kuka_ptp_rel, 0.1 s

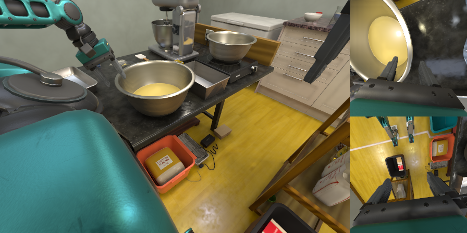R joints 128 8 -89 87 -53 97 -98, 344 40 335, 0 0 -100, 0 100 0, 94. L joints 61 131 -73 105 122 -66 39, 215 580 160, 32 -12 -94, -87 35 -34, 56. Torso joints 140. Camera 91 65 420, 45 58 -68, 79 -62 0

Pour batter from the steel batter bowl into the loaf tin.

L: PTP_REL {A1 -0.14, A2 -1.09, A3 -1.89, A4 0.54, A5 -0.91, A6 2.40, A7 0.48}
L: GRIP(42.0)
